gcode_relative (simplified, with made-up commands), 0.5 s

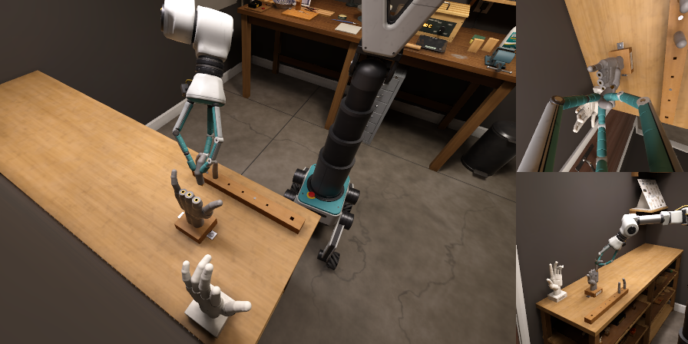R 584 -299 228, 60 14 -78, -58 76 -31, 10, tips 0 -10 199, 8 6 199, -13 7 199. Base. Camera 871 -26 653, -60 -25 -76, -43 90 3

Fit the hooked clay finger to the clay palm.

G91 G1 X17.5 Y-21.3 Z-4.8 A2.4 B-4.8 C-10.4 S0.0
M100 (thumb) -1.0 -5.5 2.7
M100 (index) 7.4 3.2 3.6
M100 (middle) -5.8 3.3 3.9
